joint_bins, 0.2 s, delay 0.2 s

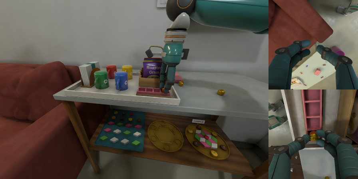R joints 66 66 -41 118 77 -98 88, 436 -234 43, 0 1 -100, 90 -44 0, 13, tips 0 -16 145, 12 14 146, -12 14 147. L joints 65 101 -28 111 104 -97 48, 419 401 206, 1 0 -100, -97 -24 -1, 13, tips 0 16 146, 12 -14 147, -12 -14 147. Torso joints 415. Base. Head -18 28. Camera 187 -28 193, 84 -27 -47, -31 -95 0

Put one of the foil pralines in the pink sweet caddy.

128 128 128 128 128 128 128 27 128 124 129 128 132 129 128 131 129 128 128 128 128 128 128 128 26 128 128 128 128 128 128 128 128 128 128 128 128 128 128 128
